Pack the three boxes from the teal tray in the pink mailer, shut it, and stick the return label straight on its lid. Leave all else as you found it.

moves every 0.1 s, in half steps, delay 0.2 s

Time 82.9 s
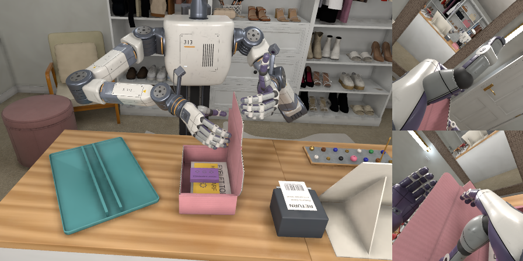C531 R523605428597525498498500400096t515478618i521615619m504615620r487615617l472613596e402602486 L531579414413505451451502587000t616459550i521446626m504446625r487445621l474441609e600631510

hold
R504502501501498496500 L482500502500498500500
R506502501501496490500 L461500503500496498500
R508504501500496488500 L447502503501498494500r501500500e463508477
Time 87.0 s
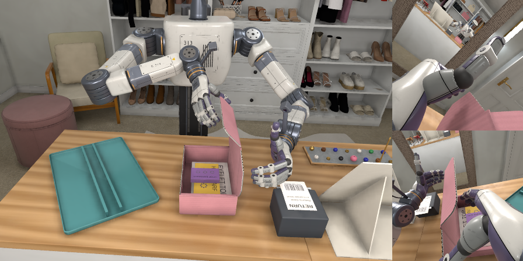C531 R522605450571566474463503407096t515478618i521614618m504616620r487615617l472613596e419597475 L537612385411512456456506590000t616459550i521446626m504446625r488445622l474441609e601622503

R528524490499504506500 L490502499501504504500
R538532485499504506500 L488502496499506506500
R538532485501502506500e540506491 L490502497499504506500
R528524488499494504500e517500496 L490500499
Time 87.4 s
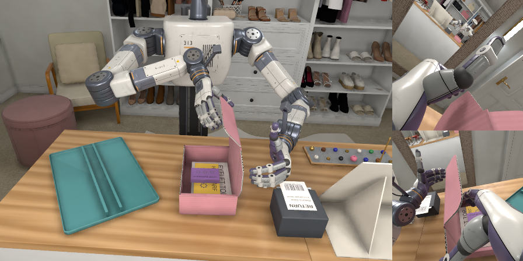C531 R526608449569567473461502408096t515478618i521614618m504616620r487615617l472613596e423598474 L535612385410511458458505591000t616459550i521446626m504446625r488445622l474441609e601621502

R515514494499484504500 L486500502502502502500
R500508498499472504500 L478500501500506502500
R490504501501466504500 L468500498500508500500
R482502500501464506500t499501500 L462502495500510498500
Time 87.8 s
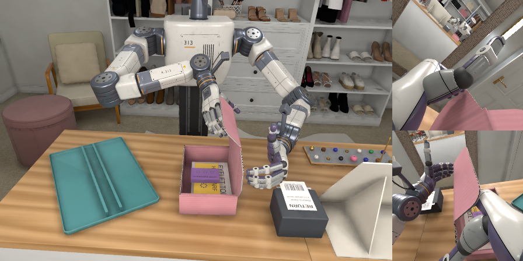C531 R531612447568569477467501406096t516478618i521614618m504616620r487615617l472613596e427598473 L533612385409509459460504591000t616459550i521446626m504446625r488445622l474441609e601619501

R478502497499464506500e441478516 L456502500502512498500
R477502493499462508500t497501500i501499501e439476518 L457500506502512498500m500499501
R477502489497462508500t497501500e445478519 L456502514502514498500
R480500481493464507500i503498502 L461502523502514498500
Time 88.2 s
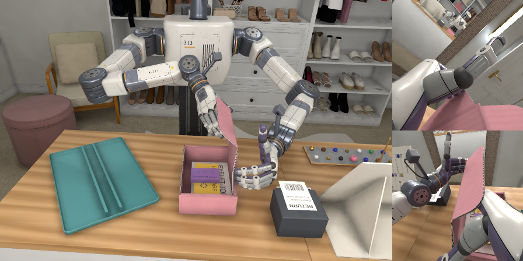C531 R528612448569572491487501401096t518479618i519616618m504616620r487615617l472613596e417596476 L527612385407509465465504594000t616459550i521446626m504446625r488445622l474441609e602611496

R481500475487468506500t495501500i504498502 L468502530502514498500i501500499
R484500470483472506500t493500500 L473502539502514498500i501500499m499502499
R488500466481478508500i505501500 L481500540501514496500m499503498
R491500460481486508500t493500500i505502499 L486500545501516496500i500503499m500505497
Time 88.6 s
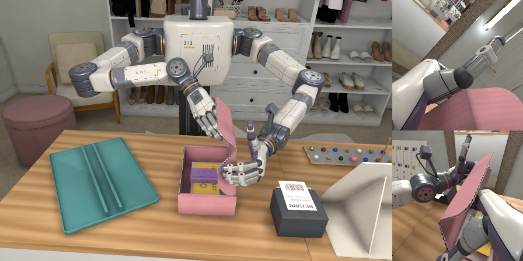C531 R523613445565576503511495401096t519479618i518612620m504616620r487615617l472613596e408592479 L519613390404510474475503597000t616459550i521444626m504444626r488445622l474441609e604599493

R495500461481492506500t494501500i505503499 L492502543502514498500i499505499m501505497
R497502473485496504500t494501500i505504498 L498502528502510498500i498506499m502505497r499501500
Rt494501500i504504498 L500502512i498506499m502504499
Li499503500m501502501l504501499
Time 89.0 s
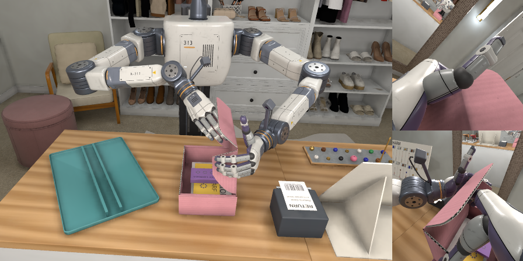C531 R521612439562578501518486403096t516478618i521612620m504616620r487615617l472613596e406590480 L516613397402512482483503598000t616459550i522446625m503446624r488445622l474441609e607592493

Rt497501500i501503499 Li500501500m500499502r501500500
Li501497501m499496503l504500499
R494504499499498492500t499501500i500502499 L490504501499500494500i503494501m498495502
R482510502499500480500 L471512504499500480500i503494501m498496501
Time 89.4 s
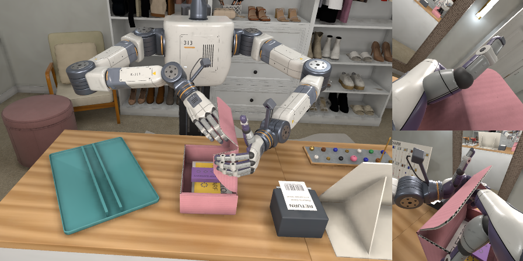C531 R521612437561579498519483403096t512479617i523616619m504616620r487615617l472613596e406591480 L516613399402513485485502599000t616459550i520448625m505447626r487445622l474442609e608589493

R467518502498500467500t500501500 L457518506500500468500i503494501m499500499r499501499l504502499
R461524503499500462500i499500500 L455522506501500464500i500501499m500502498l505504499
R459528503497500459500t501500501i499499501 L459526505499500462500i497506498m501502499r499502498l505505498
R459530503497504461500t501499501i499498501 L464530501499498462500i498505498r500503499l505506498
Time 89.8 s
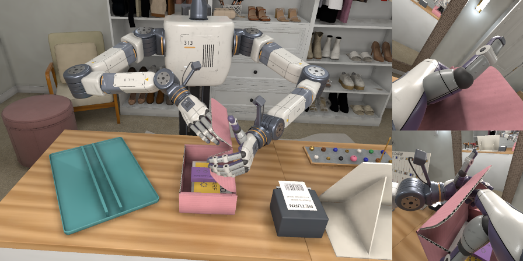C531 R518614437572569498517480403096t514480618i523617618m504616620r487615617l472613596e401596484 L511616400405527485486505599002t616459550i523440627m503444626r487445622l474441609e606595493

R457532502497508461500t502500501 L464534501499498460500i499502500r501503499l505506498
R457532502497512463500t500501500i499499500 L466536501499498462500r501501500l505505498
R457532502496518467500t501502500 L468536500499500462500t499499500r501499501l504503498
R459530503497526473500e505600585 L472538500501498464500t499497498l504501499
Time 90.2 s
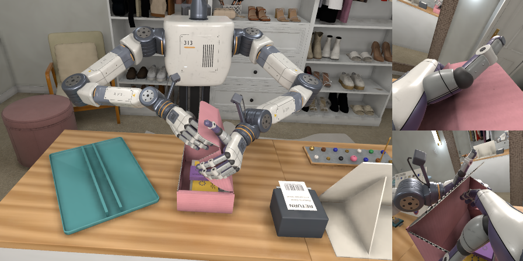C531 R510619438587549495508475403096t516477618i522615619m504616620r487615617l472613596e392609496 L504622400415550485488509599000t616459550i521446625m504445626r487447621l475444608e600602492

R459532503497532475500e516602589 L478538499501498466500t498497498l504499500
R459532503499534478500t502501500e530600593 L480540499500498468500t499497498r500499500l503497500
R461536503501532476500e541598598 L482540500501498466500t499498497l503497500
R463538503503532476500t503501500e551590600 L484542500501498466500t501499497r499500500l503497500
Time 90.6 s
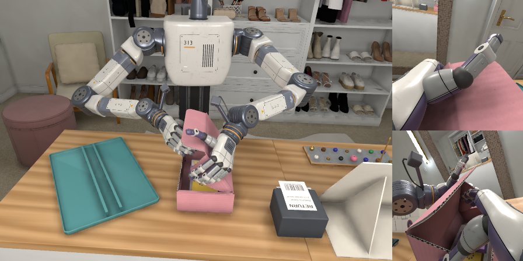C531 R502624438592533478487473404096t516479618i521615619m504616620r487615617l472613596e392627512 L500628400429568484490512599000t615456547i521446626m504445626r488446622l475443609e594601488

R471534502502526482500t502500500e548570581 L488534498500500472500
R484520502 L494522499t501504506r500501500l497504500
Lt501503504r501502499l498506499
Lt501501500r501504499l498504499
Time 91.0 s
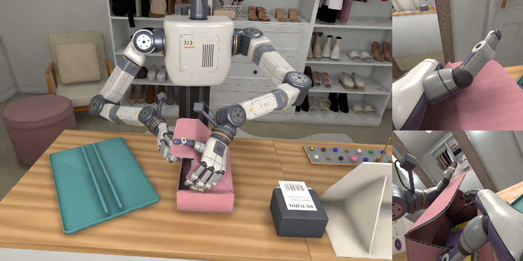C531 R496630438590521461466478409096t518479617i521615619m504616620r487615617l472613596e400644530 L497635401444581484493514599000t615455543i521446626m504445626r487444622l474440609e588599485

Lt500498498r501504498l498504499
Lt499497498l498503499
L502506498500498500500t498496499l497503499
hold
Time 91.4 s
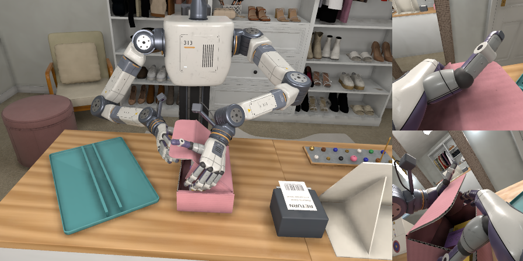C531 R495630438590521461465478409096t518479617i521615619m504616620r487615617l472613596e401646532 L497635401444581484493514599000t617457543i521446626m504445626r488447621l471444609e588598484

R494498501t501500501
R460490513502502500500 Lt499494492r499497502l496499501
R422482524501506504500 Lt499494491r498495503l495498501
R413468521504510519500 Lt499494492r499496502l495498501
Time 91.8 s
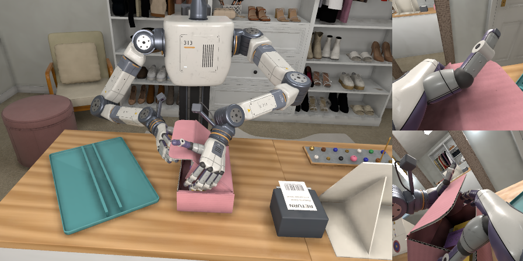C531 R495630438590521461465478409096t518478618i521615619m504616620r487615617l472613596e401646532 L497635401444582484493515599000t615454541i521446626m504445626r488447620l469445608e588598484

R426458508504510529500t499502500 Lt498496496r499497501l495499501
R446452493505512537500t497501500e426404452 Lt499499501r500497500l496501500
R457454486507512539500e445410444 Lt499501505l497502500
R464452481507512539500e463420441 Lt500504510r500498499l499502499
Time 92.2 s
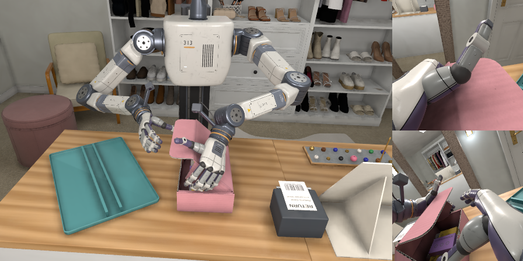C531 R479624441584533456463475411096t518479618i521615619m504616620r487615617l472613596e387635535 L497635401444582484493515599000t613446532i521446626m504445626r487445622l466443610e588598484

R468452480507512539500 Lt500505511r500499500l501502499
R475452473507510541500 Lt499503509r501501500l502502498
R484450466505508541500 Lt499500503r501502501l502502498
R498446451505504541500 Lt499497498r501503501l503502498
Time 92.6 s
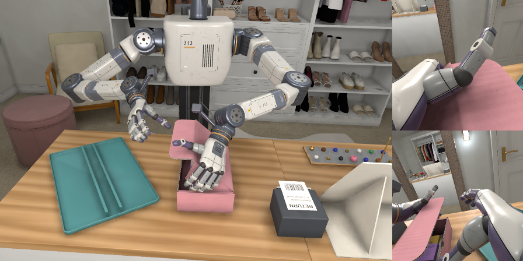C531 R472616437568555451463469413096t516479618i521615619m504616620r487615617l472613596e379619525 L497635401445582484493514599000t613451542i521446626m504445626r487444621l466444609e588598484

R512442441503502541500 Lt499498497r500503501l501502499
R523442430502502543500 Lt499498498r499502501l500502501
R534444424502500543500
R551456418503500541500e585462392
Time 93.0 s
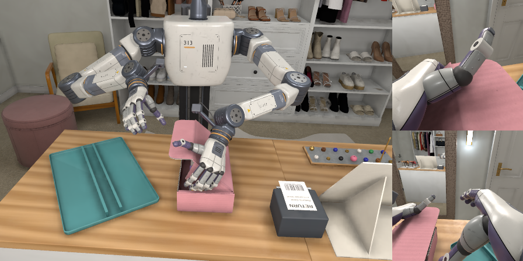C531 R471606428549572451470462413096t516479618i521615619m504616620r487615617l472613596e383613509 L497636401445582484493514599000t612449540i521446626m504445626r488447622l468444608e588598484

R566472416501500536500e594462401 Lt499497498r499494500l497500500
R569496422500500532500 Lt499497497r500494500
R559516435499500524500 Lt498497497r500493500l496499499
R530536460 L500500498500500500500t498498498r500493500
